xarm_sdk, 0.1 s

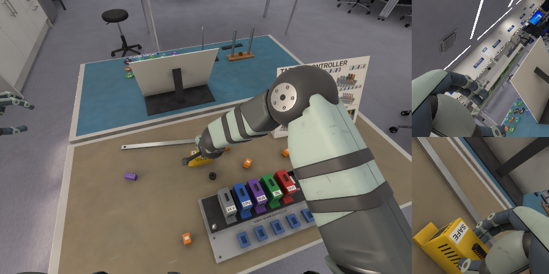R 514 18 886, 0 -1 -100, 97 24 0, 29, tips 13 19 104, 20 60 105, 5 60 105, -8 34 53. L 424 423 1181, 61 -23 -76, -71 26 -65, 40, tips 13 -13 104, 20 -65 106, 6 -66 105, -8 -34 55. Base. Head 0 53. Camera 128 3 1493, 61 0 -80, 0 -100 0
right.set_servo_cartesian([513.7, 17.9, 886.2, 179.9, 0.4, 104.0])
right.set_gripper_position(303)
right.move_thumb(12.9, 18.8, 104.0)
right.move_index(19.8, 60.1, 104.9)
right.move_middle(4.9, 60.1, 104.9)
right.move_ring(-8.4, 33.7, 52.6)
left.set_servo_cartesian([423.9, 422.6, 1181.3, -139.5, -0.3, -110.1])
left.set_gripper_position(423)
left.move_thumb(12.6, -12.8, 104.3)
left.move_index(20.3, -65.3, 105.6)
left.move_middle(5.8, -65.8, 105.4)
left.move_ring(-8.5, -33.9, 55.5)
base.move(0.0, 0.0, 0.0)
head.move(-0.1, 52.6)

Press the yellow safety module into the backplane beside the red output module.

right.set_servo_cartesian([513.9, 17.9, 906.6, 179.6, 0.2, 104.3])
right.set_gripper_position(144)
right.move_thumb(14.8, 40.6, 98.1)
right.move_index(18.8, 48.1, 102.4)
right.move_middle(4.9, 48.1, 101.4)
right.move_ring(-8.4, 33.7, 50.7)
left.set_servo_cartesian([424.0, 422.6, 1181.2, -139.5, -0.3, -110.1])
left.set_gripper_position(428)
left.move_thumb(12.4, -12.8, 104.2)
left.move_middle(5.8, -65.9, 105.4)
left.move_ring(-8.5, -34.1, 54.7)
base.move(0.0, -0.1, 0.0)
